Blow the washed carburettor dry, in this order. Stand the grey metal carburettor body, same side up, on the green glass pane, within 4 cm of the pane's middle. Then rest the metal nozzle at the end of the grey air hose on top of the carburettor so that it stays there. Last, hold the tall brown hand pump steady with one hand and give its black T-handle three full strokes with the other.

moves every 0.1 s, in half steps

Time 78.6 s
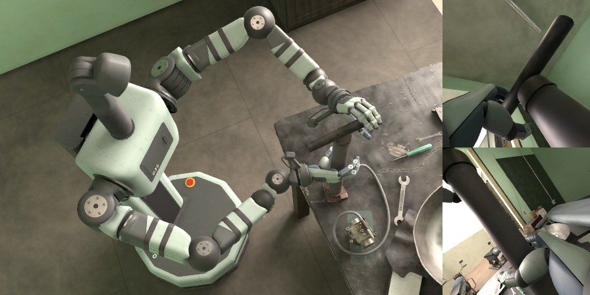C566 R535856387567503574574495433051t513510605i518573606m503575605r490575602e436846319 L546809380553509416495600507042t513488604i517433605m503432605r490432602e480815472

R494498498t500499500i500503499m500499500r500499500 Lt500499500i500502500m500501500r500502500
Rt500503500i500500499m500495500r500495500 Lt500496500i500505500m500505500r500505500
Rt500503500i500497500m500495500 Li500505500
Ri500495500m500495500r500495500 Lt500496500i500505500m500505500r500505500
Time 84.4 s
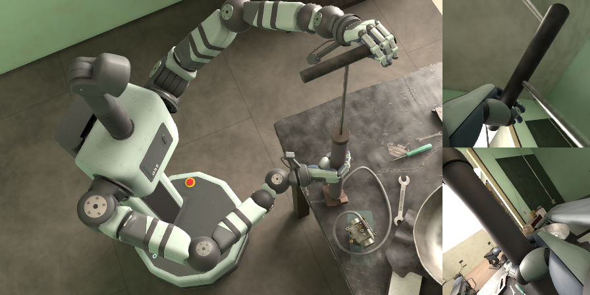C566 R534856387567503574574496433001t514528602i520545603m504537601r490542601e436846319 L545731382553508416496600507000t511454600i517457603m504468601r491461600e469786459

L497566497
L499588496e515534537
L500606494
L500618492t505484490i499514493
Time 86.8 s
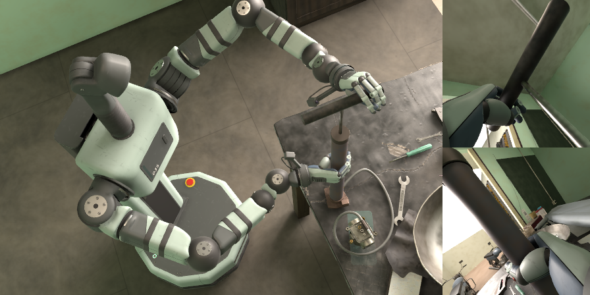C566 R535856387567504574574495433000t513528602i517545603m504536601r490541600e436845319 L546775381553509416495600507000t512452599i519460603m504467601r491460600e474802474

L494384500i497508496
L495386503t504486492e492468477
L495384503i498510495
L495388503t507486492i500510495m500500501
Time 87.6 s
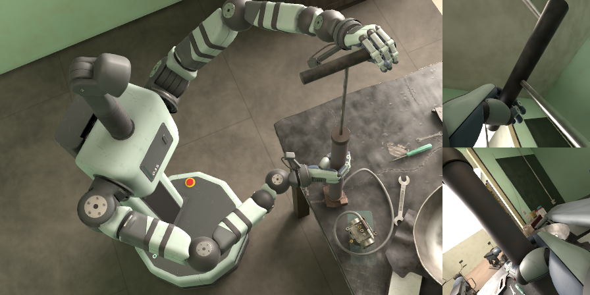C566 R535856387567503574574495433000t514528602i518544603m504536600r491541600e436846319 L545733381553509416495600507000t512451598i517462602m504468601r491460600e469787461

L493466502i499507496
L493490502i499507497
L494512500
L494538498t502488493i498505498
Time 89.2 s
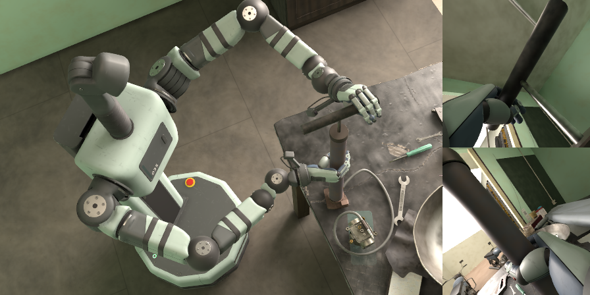C566 R534856387567504574574495433000t513528602i518544603m504536601r490541600e436846319 L545797381553509416495600507000t512449598i518461602m504468600r491460600e477808474

L497592495i498508496
L497566497t503491494
L496544499i499509496
L496524499t504490494i501509496
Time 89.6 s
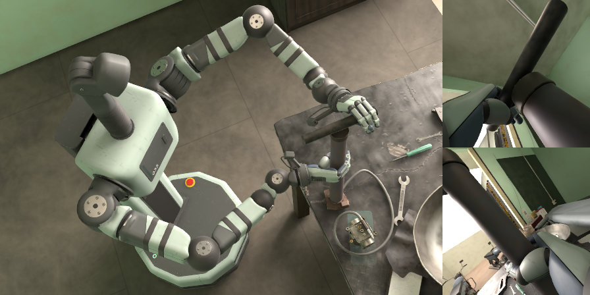C566 R535856387567504574574495433000t513528602i518544603m504536601r490541600e436845319 L546808380553509416495600508000t512449598i518462602m504469600r491460600e480814472

Li500508496
Lt502491495i498506498m500501499
Li499508497
hold
hold
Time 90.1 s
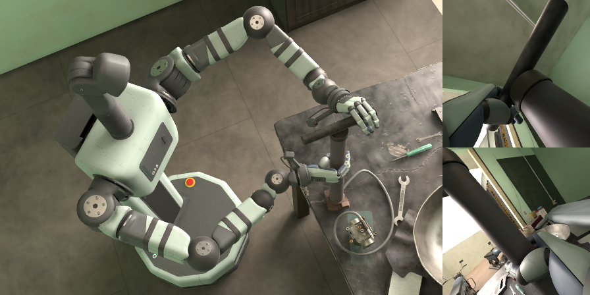C566 R534856387567504574574495433000t513528602i519544603m504536601r490541600e436845319 L546808380553509416495600507000t513449598i520461603m504469600r491460600e480815472

Li497504498
Li496502499
L496504499
L494494498t501492496i498508496
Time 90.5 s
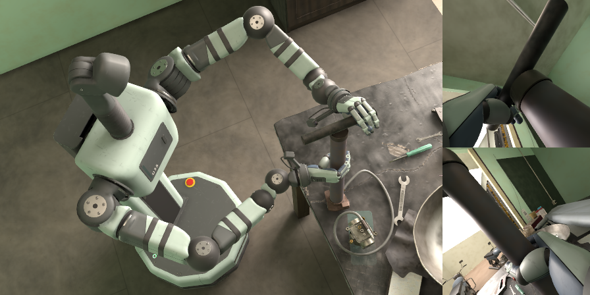C566 R535856387567504574574495433000t513528602i519544603m504536601r490542600e436845319 L546808380553509416495600507000t512449597i518459603m504469600r491460600e480815472

L494482498t502493496i498511494
L494458500
L493436502i498506497e492482506
L493414502t501492495i498503499m500501499
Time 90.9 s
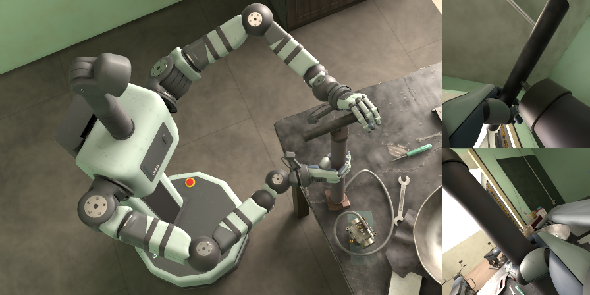C566 R535856387567504574574495433000t513528602i519544603m504536601r490542600e436845319 L546802380553509416495600507000t513449598i519462602m504470600r491460600e478812473

L493400502
L493390502t501492496i498505498
L494384500t501493496i498507496
L494384500502502499500i498508496
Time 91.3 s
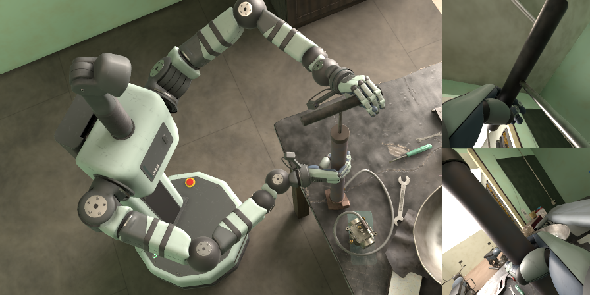C566 R535856386568504574574495433000t513528602i519544603m504536601r490542600e436845319 L546779381554508416495600507000t512449597i518461602m504470599r491460600e474803474

L494386500
L495386503i500509495
L496384501t502492496i500510494m500498502
L496388501
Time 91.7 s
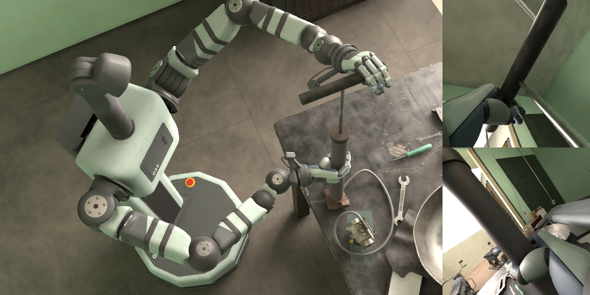C566 R535856387568504574574495433000t513529602i518544603m504536601r490541600e436846319 L546755381553509416496600507000t511449597i517463601m505470599r491460600e471794470

L494392500t501493496i499507496
L494404500t501493496i499504498
L494416500i499502500
L496440501i498501500
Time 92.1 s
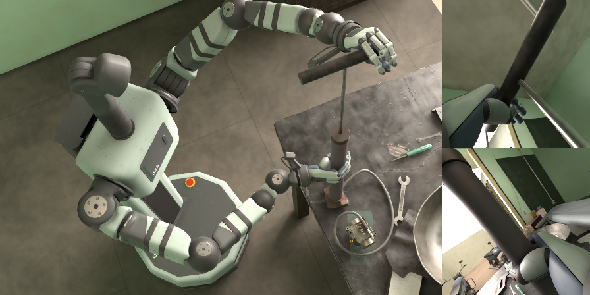C566 R535856387567504574574495433000t514529602i518544603m504536601r490541600e436846319 L545735381553509416496600507000t511448597i518463601m504469601r491460600e469787461

L496462501i499505498
L496488501t501494497i499508496
L494508500
L492534498m500501500e509516521
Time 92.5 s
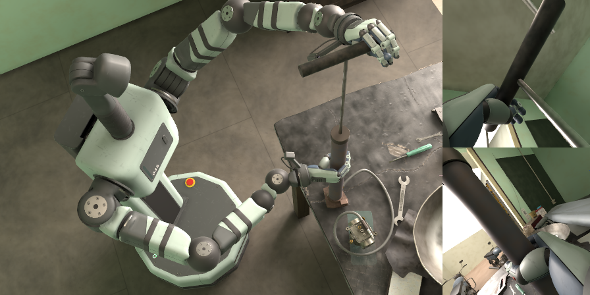C566 R535856387567503574574495433000t514529602i518544603m504536601r490541600e436846319 L545731382553508416496600507000t510447597i517463602m504469601r491460600e469786459

L495560497i499509495
L499584496
L500602494t502495497m500502498
L500616494i499506497
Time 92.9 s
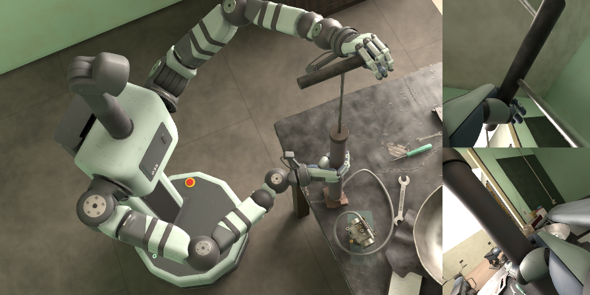C566 R534856387567503574574495433000t514528602i518544603m504536601r490541600e436846319 L545745382553509416495600507000t512447597i518464601m504469601r491460600e470791467

L500622494i499504498m500503498
L500626494t500496498i499505498
L500626494i499508496
Rt504523491m500498498 L500628494i498506497m500503498
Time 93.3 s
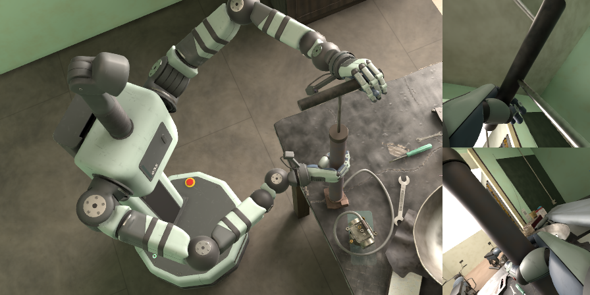C566 R534856387567503574574495433000t513528602i518544603m504536601r490541600e436846319 L545769381553509416495600508000t512447597i518462602m504469601r491460600e473799473

L500626494
L500626494500498500500i499509495
L499622496i500511494e529562493
L497610495e525558490
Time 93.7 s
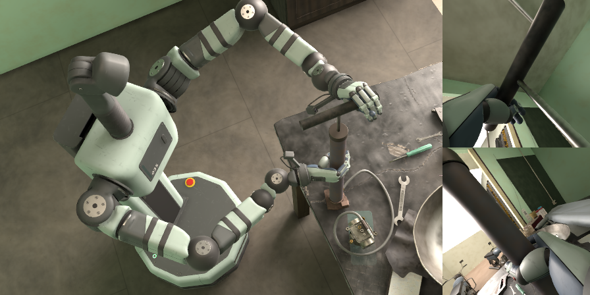C566 R534856387567504574574495433000t513528602i518544603m503536600r490541600e436846319 L545793381553509416495600508000t511447597i517463601m504469600r491460600e477808474

L499592498t501497498i499507496m501503497
L497570497500500500500i499505497m501504497
L497546497i499504498
L494526498t500497499i499503500m500502499
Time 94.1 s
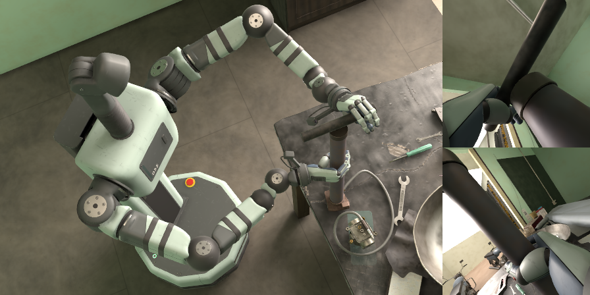C566 R534856387567504574574494433000t513528602i519544603m503536600r490541600e436846319 L546807380553509416495600508000t511447597i517464601m505470599r491460600e480815472

Lt501497499i499504499
Li499506497
Li499508495m500503498
Li499509495
Rm501499500
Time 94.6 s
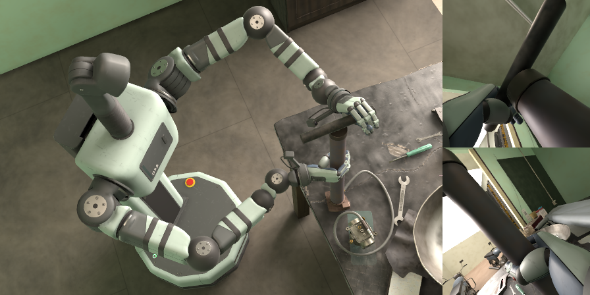C566 R534856387567504574574494433000t513528602i519544603m503536600r490542600e436845319 L545808380553509416495600508000t511447597i517464601m504470600r491460600e480815472

Lm500504497
R497500495 L497504495i499505497
R498500493 L499504489i499504498
R499500489 L503504482i499505498
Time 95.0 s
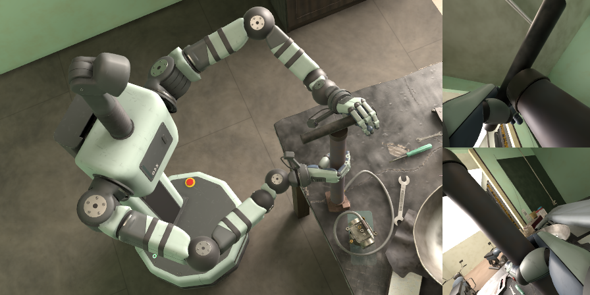C566 R535856387567504574574494433000t513529602i519544603m505536600r490542600e436845319 L546808379553509416495600507000t511447597i517463601m504470599r491460600e480815471

R499500487 L505504474i499507496
R500500485 L506504471t501498499
R499502487 L504504468i499507496
R498502491 L503506474i499501500
